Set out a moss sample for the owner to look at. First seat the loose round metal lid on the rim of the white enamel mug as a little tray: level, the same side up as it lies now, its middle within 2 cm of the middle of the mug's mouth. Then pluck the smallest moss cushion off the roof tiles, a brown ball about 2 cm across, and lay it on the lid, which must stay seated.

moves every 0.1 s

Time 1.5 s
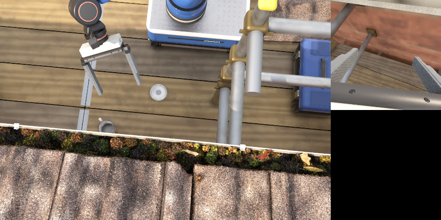C578 R463807331532568434405525480128

R501498501
R501503502500500501500
R502513504500499502500
R504527507500499503500
R504541510501498504500
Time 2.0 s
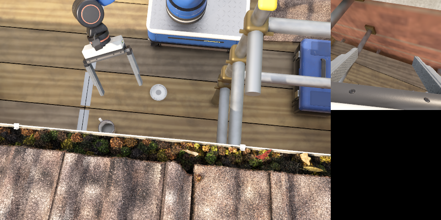C578 R464815332531569434405522478128

R505550512501498505500
R505555513501497506500
R506556513501497506500
R506556514502498505500
R506556514502498505500
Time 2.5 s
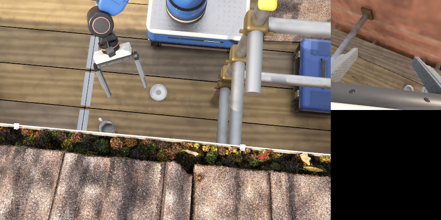C578 R466844339527572437404514474128

R506556514501498504500
R507556513501498504500
R507556514502498504500
R507555514502498503500
R507556514502499503500
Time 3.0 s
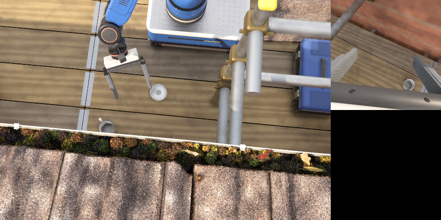C578 R468871345525575439405509471128

R507556514502499503500
R508556514503498502500
R507556515503498502500
R507555515503498502500
R508555515503499502500
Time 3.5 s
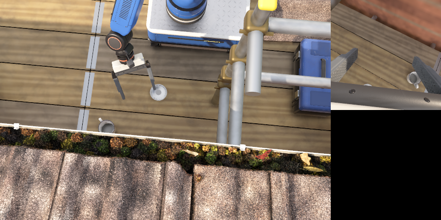C578 R472904353524578443405506468128

R508555515503499501500
R508555516503498501500
R508555516504498501500
R509556516504498501500
R509555515504499500500
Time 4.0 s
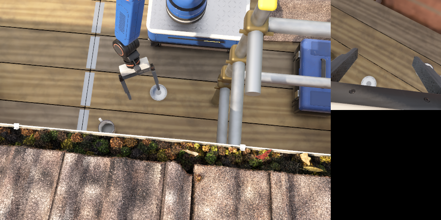C578 R476933360525582448406507466128

R509555515503499500500
R509555515503499500500
R509555516503498501500
R509555516503499501500
R509554516503499501500
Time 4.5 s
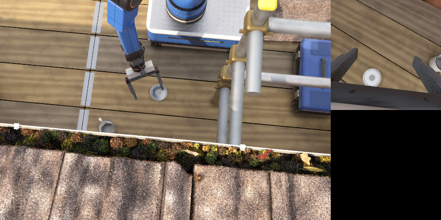C578 R480963368525585453407508465128

R510554517
R510553517502500501500
R511554518502500502500
R512553519501500503500
R512552520501501503500
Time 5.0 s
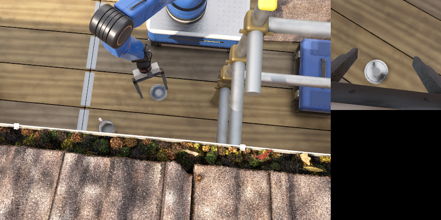C578 R486991377523586455407506464128

R512550521501501504500
R512547521501501505500
R510538518501500505500
R507526513
R503513507500501502500
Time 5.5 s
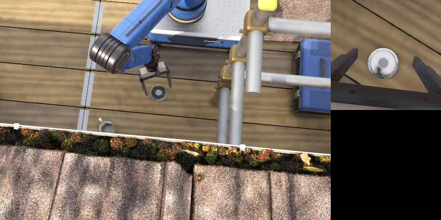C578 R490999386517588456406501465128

R501504503
hold
hold
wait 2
R500497500
R500496500
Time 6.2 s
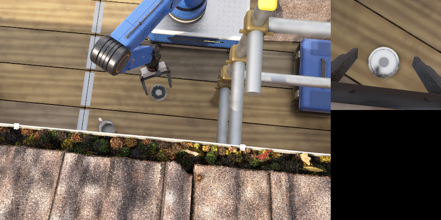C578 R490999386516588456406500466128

hold
hold
R501500500500500500497
R501506500
R501515500500500500492
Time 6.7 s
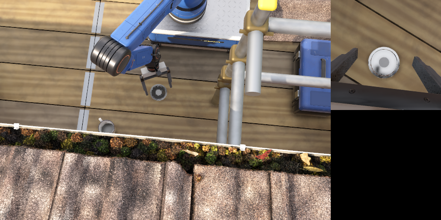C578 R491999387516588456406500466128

R500527500
R500534499500500500488
R500531499
R500523499
R500516500
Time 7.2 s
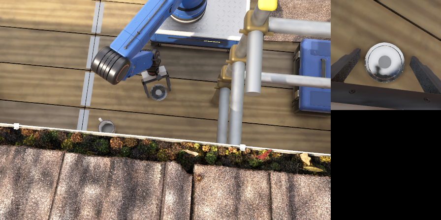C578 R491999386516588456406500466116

R500511501
R500505500
R500501500
hold
hold
R500500500500499500460
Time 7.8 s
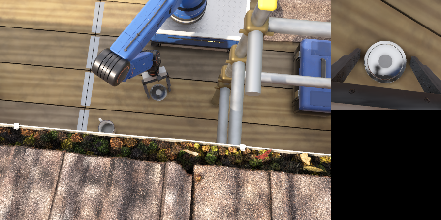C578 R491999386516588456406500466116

R500500500500500500460
R500500500500500500460
R500500499500500500460
R500500499500500500490
R500500499500500500490
R498495499500501500490
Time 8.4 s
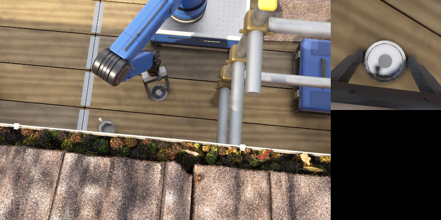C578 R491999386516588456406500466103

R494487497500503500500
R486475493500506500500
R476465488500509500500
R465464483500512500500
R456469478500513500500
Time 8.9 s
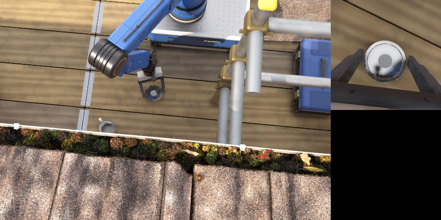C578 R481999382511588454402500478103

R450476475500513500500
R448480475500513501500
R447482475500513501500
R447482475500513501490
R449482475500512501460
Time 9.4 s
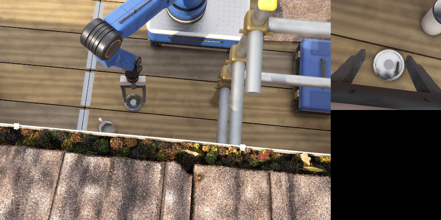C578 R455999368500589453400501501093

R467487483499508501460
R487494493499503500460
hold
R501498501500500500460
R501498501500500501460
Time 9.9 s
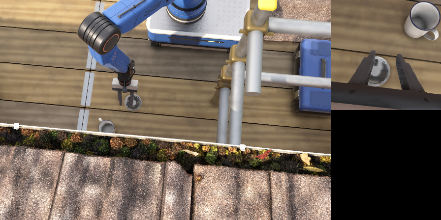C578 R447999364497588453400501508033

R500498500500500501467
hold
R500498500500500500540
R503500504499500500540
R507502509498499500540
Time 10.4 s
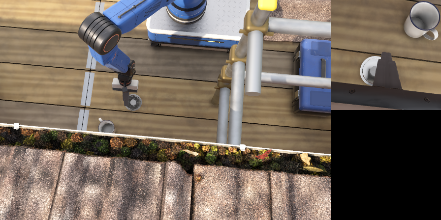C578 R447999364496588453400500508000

R511505516498498500540
R515507521498497501540
R514508521498498501540
R511506516499498500540
R506502509500499500540
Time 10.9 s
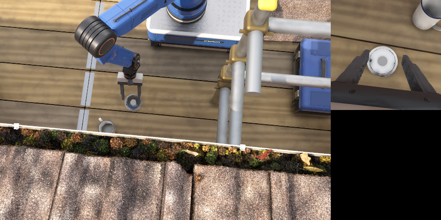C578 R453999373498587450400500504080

R503499504500500500540
R501498501500500500527
hold
R500498500500500500497
R500504498
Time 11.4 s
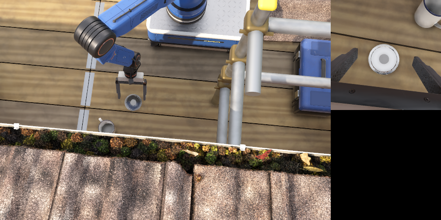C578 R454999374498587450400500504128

R500512496500500500492
R500524494
R499533492500500500496
R499534493
R499527495
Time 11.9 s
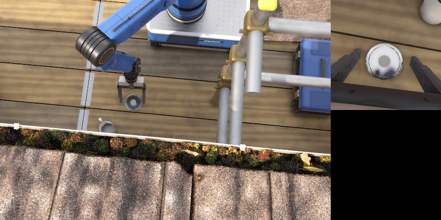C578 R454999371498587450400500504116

R500518497
R501512499
R500506499
R500502500
hold
hold
